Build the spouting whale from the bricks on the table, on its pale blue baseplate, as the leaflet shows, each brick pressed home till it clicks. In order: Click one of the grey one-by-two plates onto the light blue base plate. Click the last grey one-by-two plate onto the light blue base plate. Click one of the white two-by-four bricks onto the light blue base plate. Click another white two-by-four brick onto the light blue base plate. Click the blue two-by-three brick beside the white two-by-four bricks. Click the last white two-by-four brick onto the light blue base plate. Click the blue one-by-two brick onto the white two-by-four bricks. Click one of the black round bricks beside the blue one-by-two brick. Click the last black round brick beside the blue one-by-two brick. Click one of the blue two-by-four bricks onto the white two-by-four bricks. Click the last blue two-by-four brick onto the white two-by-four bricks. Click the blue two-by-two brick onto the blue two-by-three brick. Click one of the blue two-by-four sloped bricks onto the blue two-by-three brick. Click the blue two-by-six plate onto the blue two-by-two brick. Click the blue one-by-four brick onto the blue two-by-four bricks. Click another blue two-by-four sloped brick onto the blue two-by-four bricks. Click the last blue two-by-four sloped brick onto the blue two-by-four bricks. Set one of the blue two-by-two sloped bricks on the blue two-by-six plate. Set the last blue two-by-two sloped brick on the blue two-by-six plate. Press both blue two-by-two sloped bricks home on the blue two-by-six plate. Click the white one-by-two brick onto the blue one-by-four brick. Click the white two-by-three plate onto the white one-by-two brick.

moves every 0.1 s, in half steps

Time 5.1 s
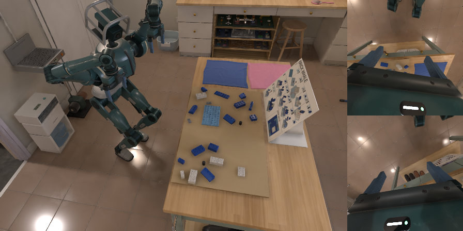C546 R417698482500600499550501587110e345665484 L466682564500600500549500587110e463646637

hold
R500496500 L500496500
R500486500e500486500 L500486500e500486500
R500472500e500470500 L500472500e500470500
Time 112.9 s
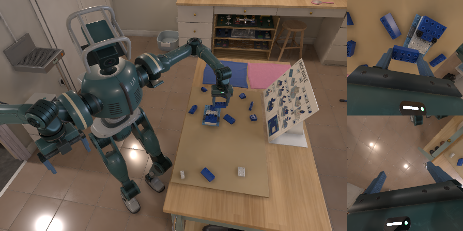C546 R407663356500600499574501567110e340631381 L551734487501600500400501509063e521678557

L421504459499532503500
L452510475499518503500
L476516488501508502500
hold
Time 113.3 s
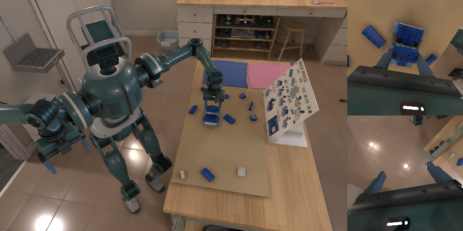C546 R407663356500600499574501567110e340631381 L542736483500600500402500521063e522678556

hold
L500500500
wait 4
L501508502497502499500
L500514504496502497500
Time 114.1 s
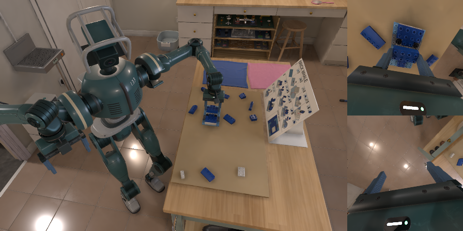C546 R407663356500600499574501567110e340631381 L542737483500600499402500521063e522678556

L500520504
L498520501
L499518498
L501516497
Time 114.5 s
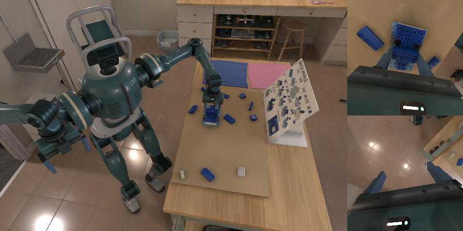C546 R408663356500600499574501567110e340631381 L542741483501600499402501522063e522678557

L501514497
L499514498
hold
L500504500
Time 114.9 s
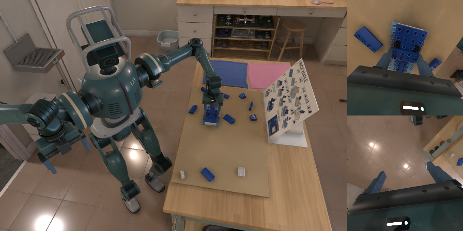C546 R407663356500600499574501567110e340631381 L542743483501600499402501522063e522679556

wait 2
L502500499
hold
L500500500
L498502501
L498506501
L500510500
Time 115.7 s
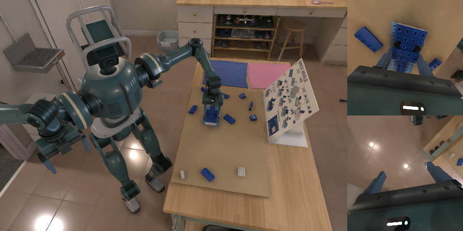C546 R407663356500600499574501567110e340631381 L542743483501600498402502522063e522678556

L500516500
L500520500
L500524500
L500528500
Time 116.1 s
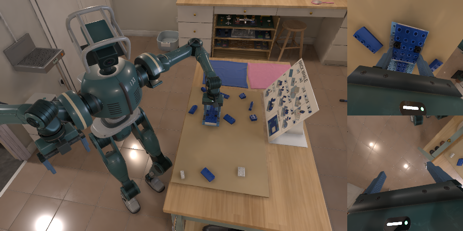C546 R407664356500600499574501567110e340631381 L542744483501600498402502522063e522679556

L500524500
hold
hold
L500512500
L500504500500502500510
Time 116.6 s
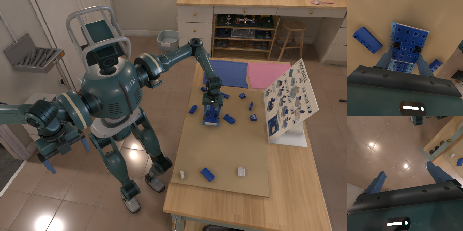C546 R407664356500600499574501567110e340631381 L542745483501600498402502522063e522679556

L500502500499502498509
hold
L498498501500500500500
L500498500
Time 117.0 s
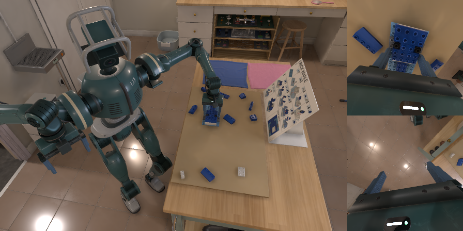C546 R407663356500600499574501567110e340631381 L542745483502600498403502522072e522679556

hold
hold
hold
L502486499
L506472499500498500500
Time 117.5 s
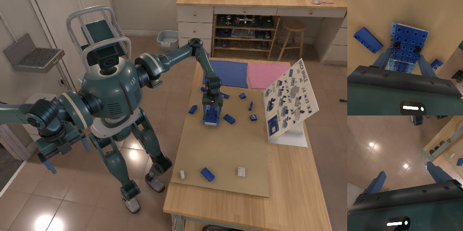C546 R408663356500600499574501567110e340631381 L542744483502600498403502522072e522678556

L528462497500494500500
L554462495501490502500
L588476491501484502500
L614492491501478502474
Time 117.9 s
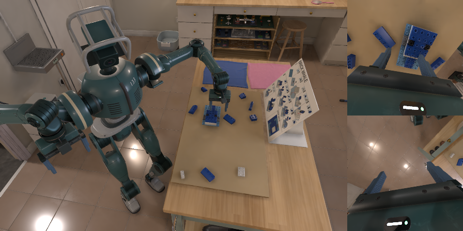C546 R407663356500600499574501567110e340631381 L553736482501600499401501515072e525679553

Re500500500 L629500488501476502500e540508442
L633500488500474500500
L635500488502474499500
L630504490502476499500
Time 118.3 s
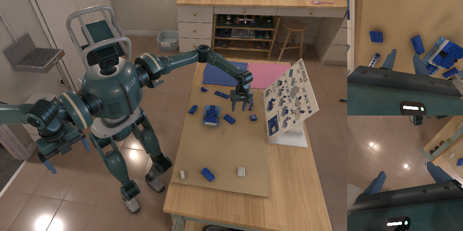C546 R407663356500600499574501567110e340631381 L581736479499600499400499496046e534681538

L612514490502480499500
L586524492501484497500
L552530496501490497500
L524530499
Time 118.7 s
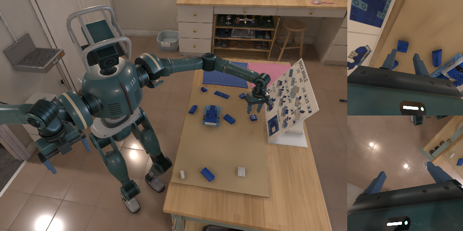C546 R408663356500600499574501567110e340631381 L599740477499600499401499484046e539683522

L509520500501498497500
hold
hold
hold
hold
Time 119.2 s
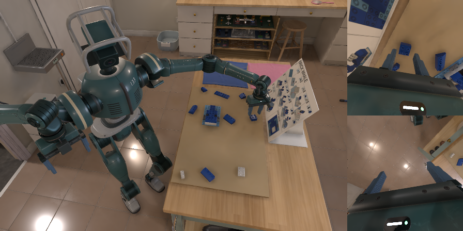C546 R407663356500600499574501567110e340631381 L600743477500600500401500483046e539684521

L500508500
L502518499
L502530499
L502534499499502498500
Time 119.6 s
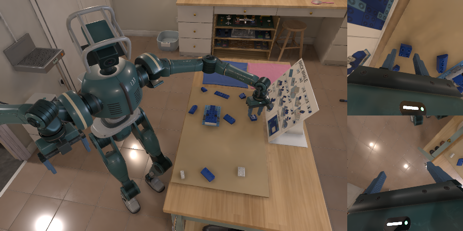C546 R407663356500600499574501567110e340631381 L601746477500600500401500483046e539686520

L500528500
L500516500
hold
hold
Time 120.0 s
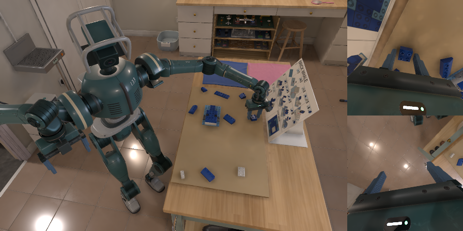C546 R407663356500600499574501567110e340631381 L601750477500600499401500484046e539687520

L500500500500500500460
L500500500500500500460
L500500500500500500460
L502500499500500500467
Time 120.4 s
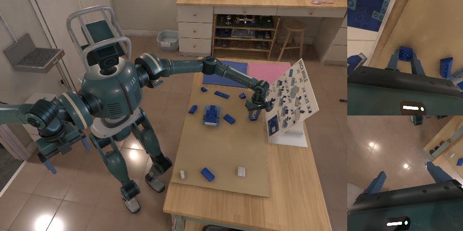C546 R407663356500600499574501567110e340631381 L601751477500600499401500484031e539687520

hold
L500500500
hold
hold
L495486503500496500500
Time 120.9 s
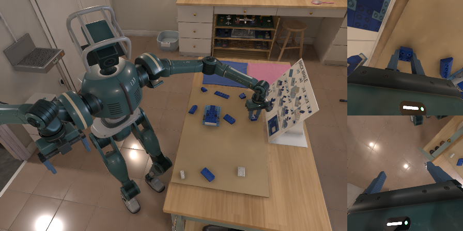C546 R408663356500600499574501567110e340631381 L601750477500600499401500484031e539687520

L484472508500490500500
L460454518500474500500
L434446529501458502500
L409458542501444502500
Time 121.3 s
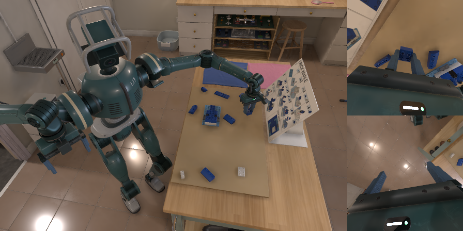C546 R408663356500600499574501567110e340631381 L590740482501600500408501462031e536683531

L391478551500432500500
L380492556501426502500
L380498556499424503500
L381500553499426503500
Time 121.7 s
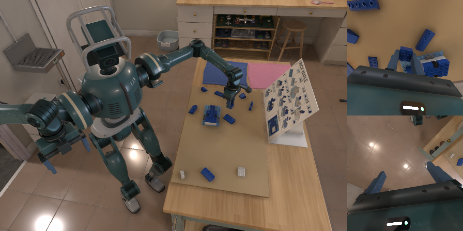C546 R407663356500600499574501567110e340631381 L566739494501600500440500420031e524679553

L385500552501428502500e430478578
L404502544501440502500e438486559
L427504533499454503500e448492544
L456510520499472503500
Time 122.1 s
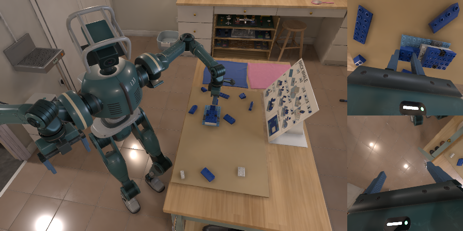C546 R407663356500600499574501567110e340631381 L547739502500600500476500403031e511676567

L479516508501488502500
L495512503
hold
hold
hold
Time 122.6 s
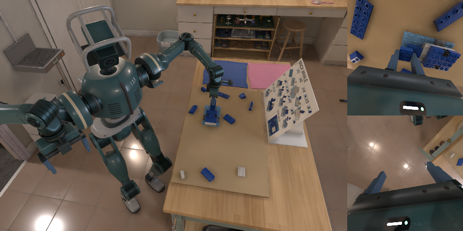C546 R407663356500600499574501567110e340631381 L546741503500600500478500402031e509675568

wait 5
L499506498499498498500
L499510498
L500510500
L500510500
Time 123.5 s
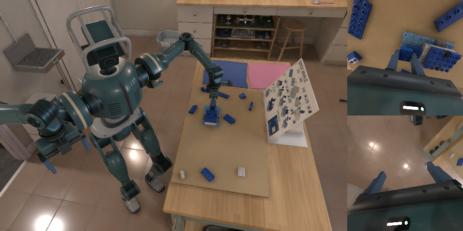C546 R407663356500600499574501567110e340631381 L546743502500600500479500402031e509675568

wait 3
L502500499
hold
L503502501
L499502503
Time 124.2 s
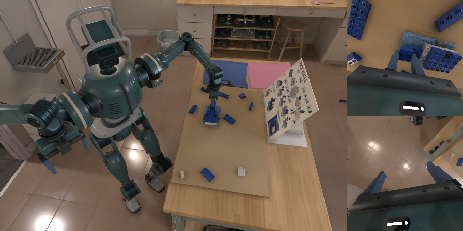C546 R407663356500600499574501567110e340631381 L546743502500600500479500402031e510675568

L498502501
L497502499500500500500
L499502498
L501502497
L500506500
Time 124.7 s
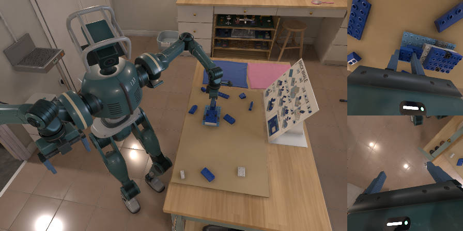C546 R407663356500600499574501567110e340631381 L546743502501600500479500402031e510675568

L500510500
L500512500
L500512500
hold
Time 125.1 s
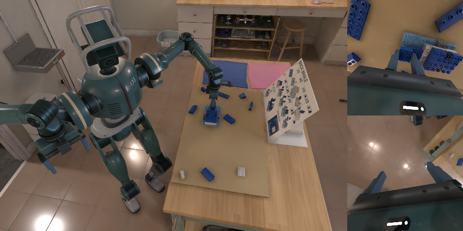C546 R407663356500600499574501567110e340631381 L546744502501600499479499402031e510675568

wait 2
L500506500
L500502500500498500510
L500502500500498500509
hold
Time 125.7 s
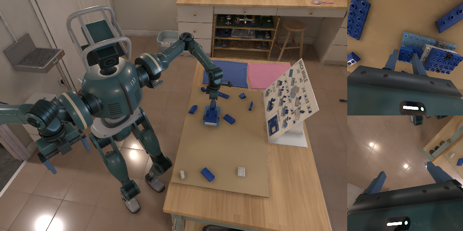C546 R408664356500600499574501567110e340631381 L546744502501600499480499402040e510675568

hold
hold
hold
L500488500
L501474497500498500500
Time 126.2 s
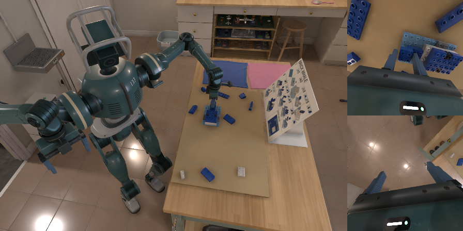C546 R408663356500600499574501567110e340631381 L546744502501600499480499402040e509675568

L511462486500486500500
L523460470500472500500
L542472450500452500500
L556488433500434500538
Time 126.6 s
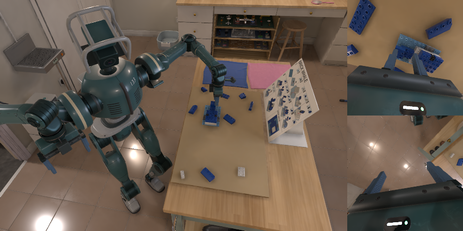C546 R407663356500600499574501567110e340631381 L551736497501600499500499400040e515676563

L563498421502424499500
L563504421502424499500
L551516434500436500500
L538528451500452500500
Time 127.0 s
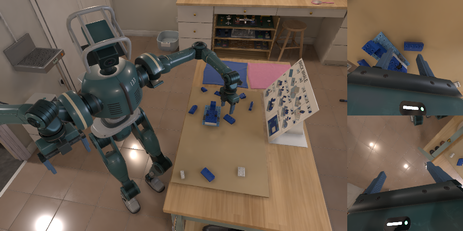C546 R408663356500600499574501567110e340631381 L563737480500600500551500414068e528680548

L522532473500472500500
L511528490499488498500
L504516498
hold
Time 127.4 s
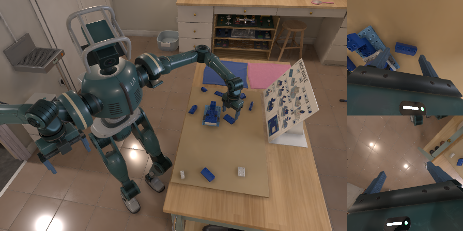C546 R408663356500600499574501567110e340631381 L566743477500600500562500421078e531682543

L500500500500500500500
hold
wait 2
L500508500
L502518499
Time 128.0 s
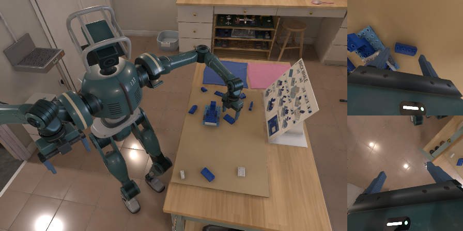C546 R407663356500600499574501567110e340631381 L566744477500600500562500421078e531682543

L502530499498500501500
L502536499
L500528500
L500516500
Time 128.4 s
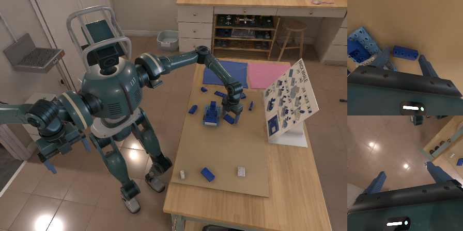C546 R408663356500600499574501567110e340631381 L567750477499600499562500421078e531684543

hold
hold
hold
L499500498500502500460
L499500498500502500460
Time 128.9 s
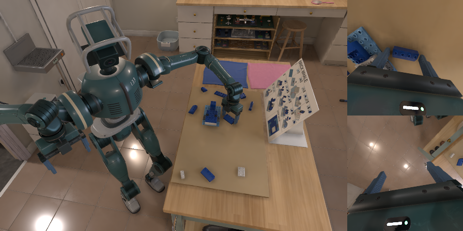C546 R407663356500600499574501567110e340631381 L567750476500600499562499421076e531684543

L500500500500500500460
L500500500500500500460
L500500500500500500490
L500500500500500500490
L500500500500500500490
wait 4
